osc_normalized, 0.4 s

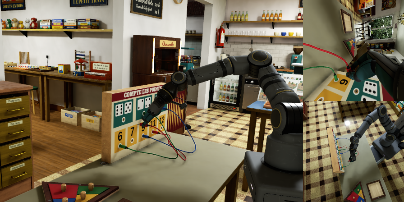R 559 -54 165, 55 -11 -83, 21 98 0, 2, tips 13 27 104, 13 47 105, 5 38 53. Base. Camera 344 947 457, 18 -96 -19, -98 -20 4

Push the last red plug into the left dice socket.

[0.138, -0.038, 0.007, 0.005, 0.005, -0.118, 1.00, 0.000, 0.000, 0.000, 0.000, 0.000, 0.000, 0.000, 0.000, 0.000, 0.000, 0.000, 0.000]
